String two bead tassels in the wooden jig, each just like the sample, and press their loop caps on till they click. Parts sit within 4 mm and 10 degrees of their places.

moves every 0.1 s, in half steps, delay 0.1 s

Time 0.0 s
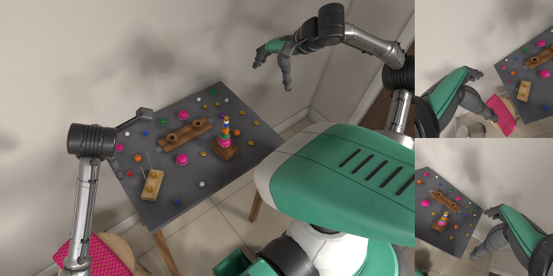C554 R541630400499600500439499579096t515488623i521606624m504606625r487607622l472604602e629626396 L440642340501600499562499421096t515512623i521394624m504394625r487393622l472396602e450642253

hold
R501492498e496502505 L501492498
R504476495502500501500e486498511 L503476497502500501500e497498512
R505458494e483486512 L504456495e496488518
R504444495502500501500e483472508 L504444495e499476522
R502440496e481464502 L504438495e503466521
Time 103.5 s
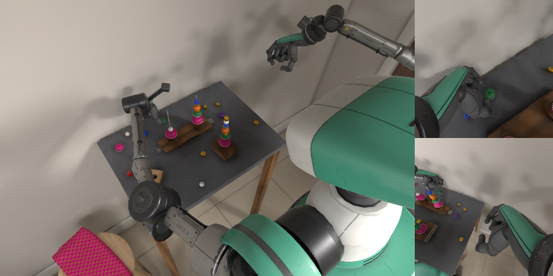C554 R554657439473590466441513580018t517524606i517569608m507544574r490540566l479539560e655635399 L453706424533594502544487411022t516479606i517426607m506457574r490460566l479461559e468657319

L513524501e501506498
L512526503t500497500i500503500e503504499
L508522502t501495500i501505500
L506514501
L503508499i500505500
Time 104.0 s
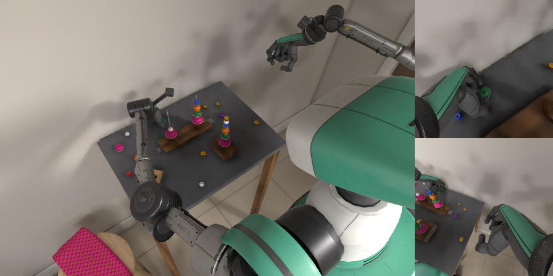C554 R554657439473590466441513580018t517524606i517569608m507544574r490540566l479539560e655635399 L455711424533594502544486411017t517476606i517430607m506457574r490460566l479461559e468659319

Li500505500
Lt500499500i500505500
Lt500498500i500505500
Lt500501500i500501500
Lt500498499i500502499m500500498r500500498l500500498
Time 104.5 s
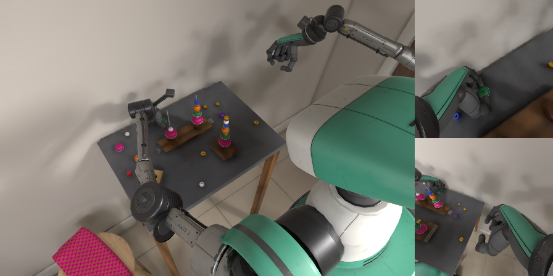C554 R554657439473590466441513580018t517524606i517569608m507544574r490540566l479539560e655635399 L455712424533594502544487411013t517474607i518436608m506457574r490460566l479461559e469659319

L500498500m500500497r500500497
L500490500t500496499i500503499m500500497l500500497
L503478499m500500497r500500497
L506460496i501504499m500500497r500500497l501499498
L512446492500498500500t500499499i500503499m500500497l500499498
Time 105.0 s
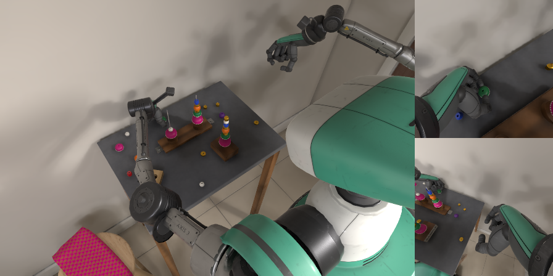C554 R554657439473590466441513580018t517524606i517569608m507544574r490540566l479539560e655635399 L456708424533594502544487411012t517473607i517435608m506457569r490460562l479460556e467658318

L520428485500494500500r499499498
L529416480500492500500
L533410476500492500500
L536408475500492500500
L534406469498490499500i501504498e477468478
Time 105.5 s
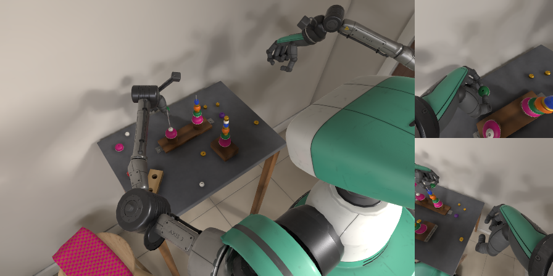C554 R554657439473590466441513580018t517524606i517569608m507544574r490540566l479539560e655635399 L462689420532594505549487414012t517473606i517435608m506457568r490459560l478459554e463655313

L529408461498490499500t500498499
L520418452498492499500m500499499
L511428448498492499500r500499499l501500499
L502444448499494497500
L496458450499496497500
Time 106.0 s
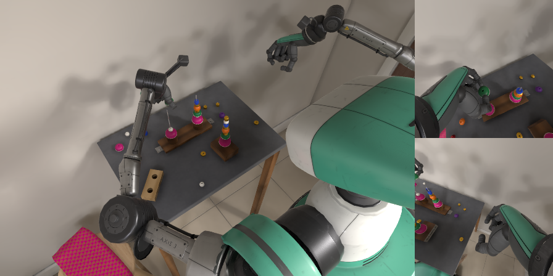C554 R554657439473590466441513580018t517524606i517569608m507544574r490540566l479539560e655635399 L467668409532595507556487418012t517473607i518435608m506456567r490458560l478459554e457648306

L495478458498496499500
L496492470
L499506484
L499512493501500498500t500499499i500503499
L499510497m500500501r500500501l500500501
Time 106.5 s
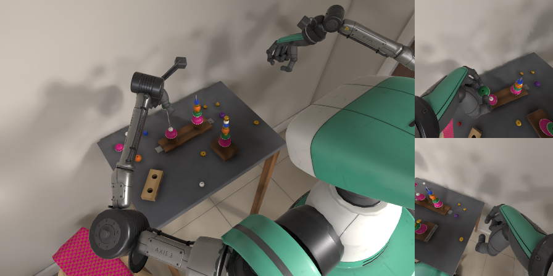C554 R554657439473590466441513580018t517524606i517569608m507544574r490540566l479539560e655635399 L467665401532594508558487420012t517473607i518435608m506456567r490458559l479459554e454648299

hold
hold
hold
L503502499
L503506499
L501508498
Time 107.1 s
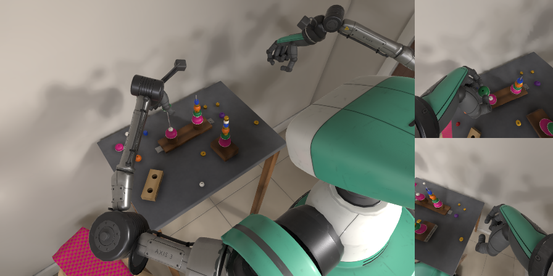C554 R554657439473590466441513580018t517524606i517569608m507544574r490540566l479539560e655635399 L467667401533594508558487420012t517473607i517435608m506456568r490458560l478459555e454649298

L500508500
L500508500
L500510500
L500518500
L500526500
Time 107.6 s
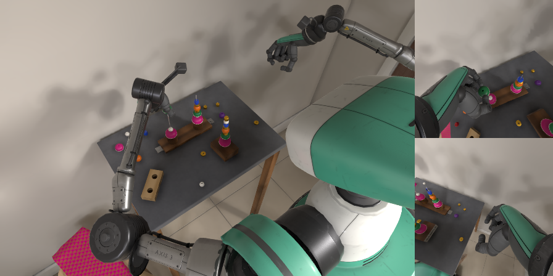C554 R554657439473590466441513580018t517524606i517569608m507544574r490540566l479539560e655635399 L467670401533594508558487420012t517473607i517435608m506456568r490458560l478459555e454650298

L500540500
L500550500e501514489
L500558500
L500560500
L501556498
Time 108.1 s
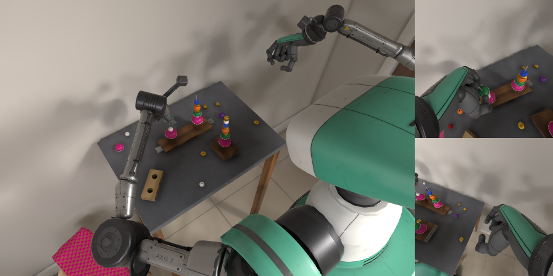C554 R554657439473590466441513580018t517524606i517569608m507544574r490540566l479539560e655634399 L467681401533594508558487420012t517473607i517435608m506456568r490458560l478459555e454653296

L501544498
L498530499
L500520500
L500510500t500499500i500501500
L500506500t500501500i500499500
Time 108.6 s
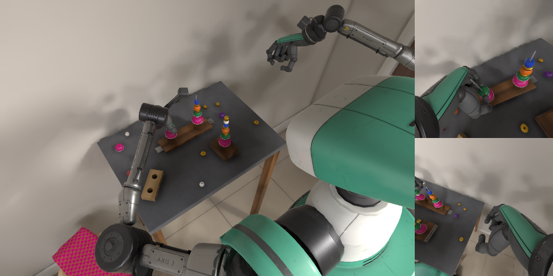C554 R554657439473590466441513580018t517524606i517569608m507544574r490540566l479539560e655635399 L467690401533594508558487420012t517473607i517435608m506456568r490458560l478459555e455658294

Lt500502500i500498500
Lt500503500i500498500
Lt500503500i500497500
Lt499506500i499494499m500500502r500500502l500500501
Lt499504500m500501504l501501503
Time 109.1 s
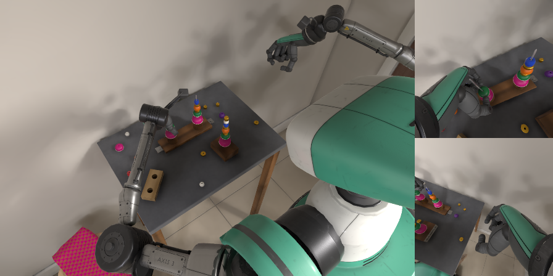C554 R554657439473590466441513580018t517524606i517569608m507544574r490540566l479539560e655635399 L467691401533594508558487420018t517476607i517431608m506456568r490458560l478459555e455658294

Li499496500m500501505r500500502l501502503
L499494497r500500502l501501503
L494484493m500500502r500500502l500500502
L490474484t501495500i501505500m500500502r500501503l500500502
L489470466500502500500
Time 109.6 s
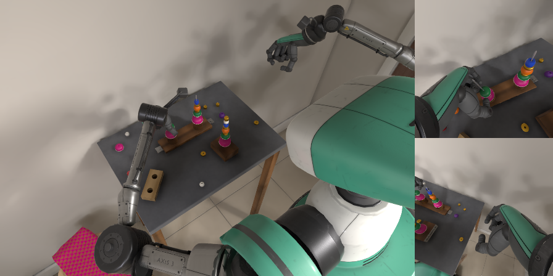C554 R554657439473590466441513580018t517524606i517569608m507544574r490540566l479539560e655635399 L466689400532594508558487420023t516480607i516427608m506457573r490458564l479461559e454657293

L495474449500506500500t500499500i500501500
L507484437500508500500t500498499i500502499m500500498r500500499l500500499
L527498436498508499500t500499500i500501500m500499500r500501500l501500500e488490444
L543510445498508499500t500500499i500502499
L557526462498510499500t500500501i500501500m500500501r500500501
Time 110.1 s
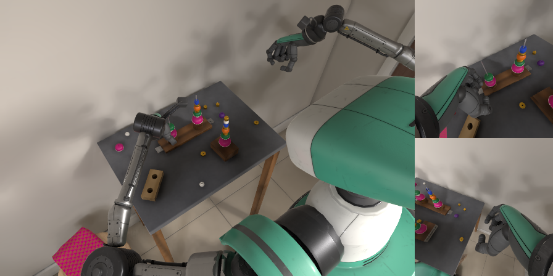C554 R554657439473590466441513580018t517524606i517569608m507544574r490540566l479539560e655635399 L469685386533594507554487417016t517475606i517431607m506456574r490460565l479461559e452655282

L567542482500512500500t500499500i500501500
L572552502500512500500t500497499i500503499m500500497r500499498l500500498
L570558515498510499500t500499500i500500501m500501500r499500500l499500500
L562556519498508499500m500500501r500500501
L547548517500506500500i500499501r500500501l500500501
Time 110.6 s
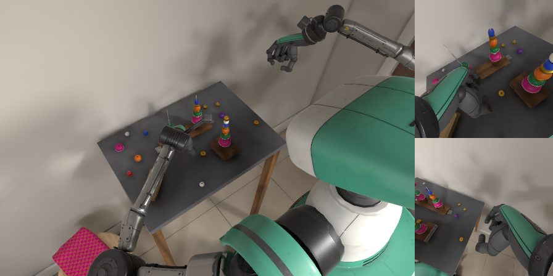C554 R554657439473590466441513580018t517524606i517569608m507544574r490540566l479539560e655635399 L487698386533594503546486412014t517474606i517432608m506457574r490460566l478461559e454661282

L534540511500504500500
L522530506
L510520502502502501500
L504508500
hold
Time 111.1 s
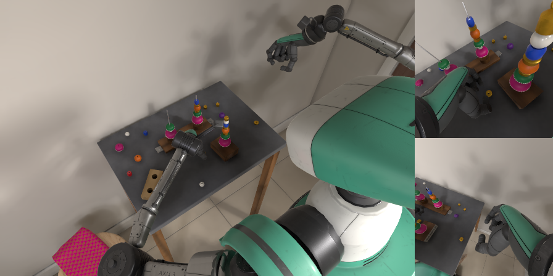C554 R554657439473590466441513580018t517524606i517569608m507544574r490540566l479539560e655635399 L492705387533594502543487411014t517474607i517432608m506456574r490460566l478461560e456665285

hold
hold
L502508501
L504518500
L508524502
L511526501t500497500i500503500
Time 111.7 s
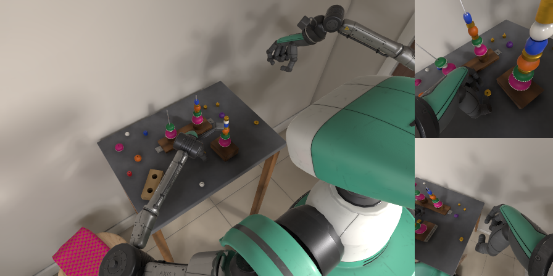C554 R554657439473590466441513580018t517524606i517569608m507544574r490540566l479539560e655635399 L493708387533594502543487411014t517474607i517432608m506456574r490460566l478461560e456666285

L509522500t501495500i501505500
L504514500i501505500
L502506501i500505500
Lt500498500i500505500
Li500505500
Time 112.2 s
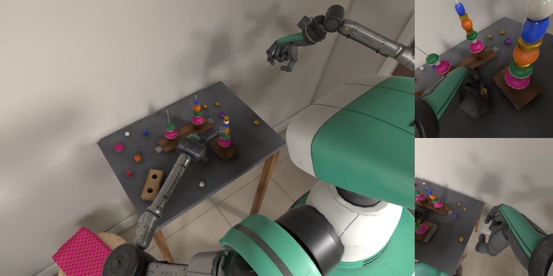C554 R554657439473590466441513580018t517524606i517569608m507544574r490540566l479539560e655634399 L494711388533594503543487411006t518469607i518439608m506456574r490460566l478461560e457668285

Li501502500
Lt500500499i500502499m500500499r500500499l501500499
Lt500499498m500500497r500500497l501500497
L501500498t500497499i500503499
L501492498t500497499m500500497r500500497l500500497e495490502
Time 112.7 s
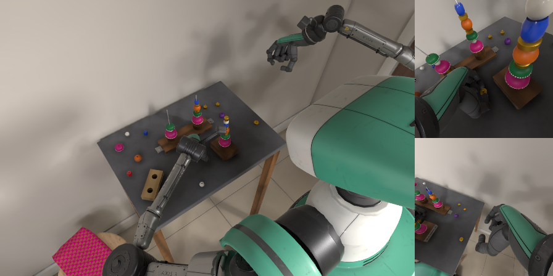C554 R554657439473590466441513580018t517524606i517569608m507544574r490540566l479539560e655635399 L494711388533594503543487411005t518469606i518440608m506456572r490460564l479461557e457668285

L498480499m500500497r500500497l500499498
L494460504500498500500t500498499m500500497r500499498
L491444505l500499499
L482424510500496500500r500499499
L475412511498492499500
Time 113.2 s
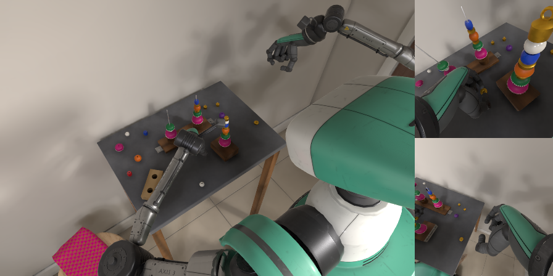C554 R554657439473590466441513580018t517524606i517569608m507544574r490540566l479539560e655635399 L492700389533594503545487412004t518468607i518440608m506456568r490459561l478460555e455663287

L469402515500492500500
L467402515500492500500
L464402516500492500500e493456525
L460404519498490499500
L454412523500490500500
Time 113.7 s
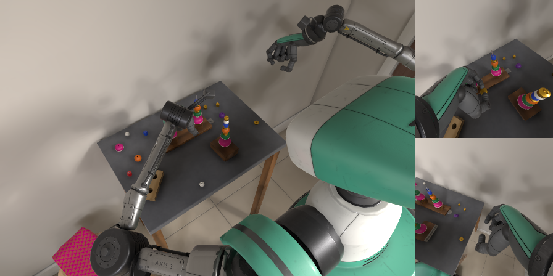C554 R554657439473590466441513580018t517524606i517569608m507544574r490540566l479539560e655635399 L484678392533594505551487415004t518468607i518440608m506456568r490459560l478460555e453656291

L446428526500492500500
L443446529500492500500
L445464530500492500500
L454486523
L466502517502496501500
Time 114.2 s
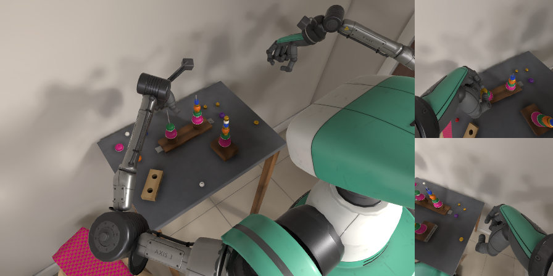C554 R554657439473590466441513580018t517524606i517569608m507544574r490540566l479539560e655634399 L469663400533594507557486419004t518468607i518440608m506456568r490459560l478460555e454648299

L480512511
L491514505
L497510501
hold
hold
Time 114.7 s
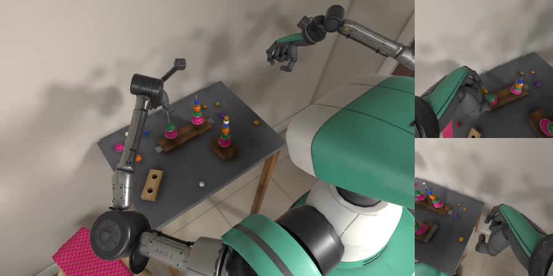C554 R554657439473590466441513580018t517524606i517569608m507544574r490540566l479539560e655634399 L467666401532594508558487420004t518468607i518440608m506456568r490459560l478460555e454649299

Lt499499500i501504498
hold
L501504498
L501508498
L501510498
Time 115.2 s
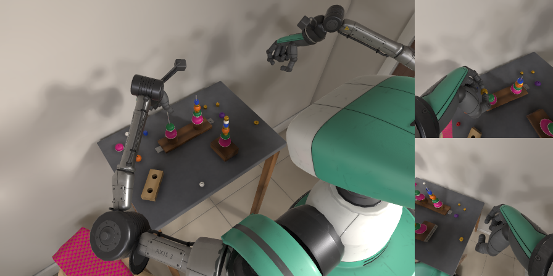C554 R554657439473590466441513580018t517524606i517569608m507544574r490540566l479539560e655634399 L467667401532594508558487420005t518468607i518441608m506456568r490459560l478460555e454649298

L500510500
L500510500
L500510500
L500518500
L500530500
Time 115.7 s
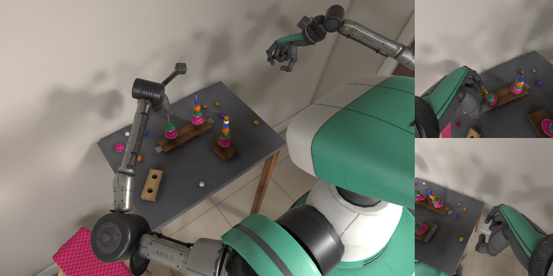C554 R554657439473590466441513580018t517524606i517569608m507544574r490540566l479539560e655634399 L467669401532594508558487420005t518468607i518441608m506456568r490459560l478460555e454650298

L500546500
L500558500e500516487
L501560498
L501550498
L500538500
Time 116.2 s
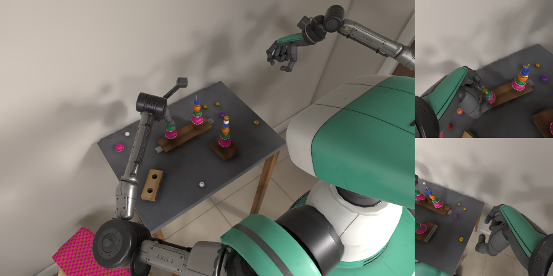C554 R554657439473590466441513580018t517524606i517569608m507544574r490540566l479539560e655634399 L467683401532594508558487420005t518468607i518441608m506456568r490459560l478460555e454655295

L500526500t500499499i500502499
L500514500i500501500
Lt500501500i500499500
L500500500t500502500
Lt500503501i500498500
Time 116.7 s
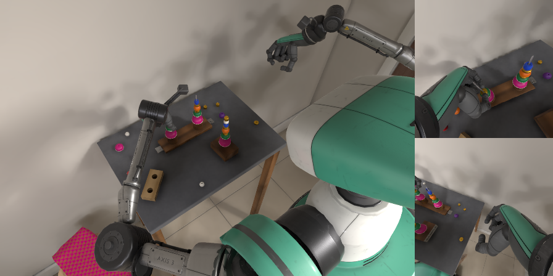C554 R554657439473590466441513580018t517524606i517569608m507544574r490540566l479539560e655634399 L467687401532594508558487420005t518469607i518440608m506456568r490459560l478460555e455657294

Lt500504500i500495500m500500501r500500501l500500501
Lt499505499i499492499m500500503r500500502l500501502
Lt500503499m500500504l501501503
Lm500500504r500500502l501501503
L496494498t499503500i499496500r500500502l500500502
